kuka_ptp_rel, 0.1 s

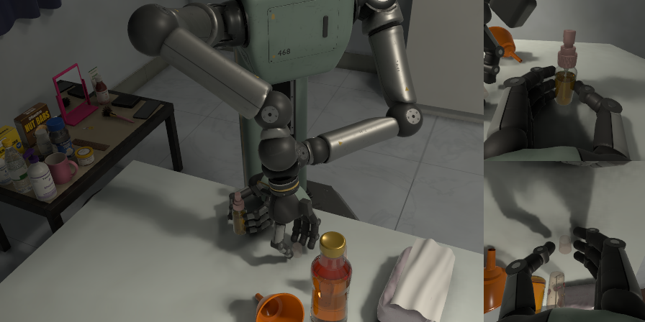R joints -61 146 45 98 -51 15 33, 599 -222 747, 15 9 -98, -50 87 0, 29, tips 0 -24 144, 23 23 147, 0 22 147, -23 22 147. L joints 39 5 -88 96 24 -29 123, 482 -304 756, 60 -79 -12, -80 -60 -1, 26, tips 0 23 144, 23 -21 146, 0 -21 146, -23 -21 146. Torso joints 529. Camera 1321 -527 1551, -78 22 -59, 31 95 -6

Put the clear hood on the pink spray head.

R: GRIP(22.6)
R: SET_thumb({thumb_x 0.0, thumb_y 3.0, thumb_z 0.3})
R: SET_index({index_x 0.0, index_y -2.7, index_z 0.0})
R: SET_middle({middle_x 0.0, middle_y -3.7, middle_z 0.2})
R: SET_ring({ring_x 0.0, ring_y -2.6, ring_z 0.1})
L: GRIP(11.1)
